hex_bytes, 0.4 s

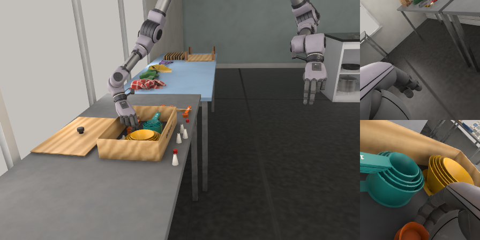R -253 541 1223, 0 100 2, 55 1 -83, 44, tips 15 16 124, 23 76 125, 5 74 125, -12 41 60, -27 39 54. L 499 362 1069, 0 100 0, 31 0 95, 96, tips 15 10 123, 26 -104 125, 5 -104 125, -11 -40 66, -27 -38 59. Base. Camera 573, -1 38 92, 100 4 0

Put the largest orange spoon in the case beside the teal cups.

8008018138008008008CD7FD7B180380082580580082D80B800800800800800800800800800800800800000800800800800800800800800800800800800800800800800800800
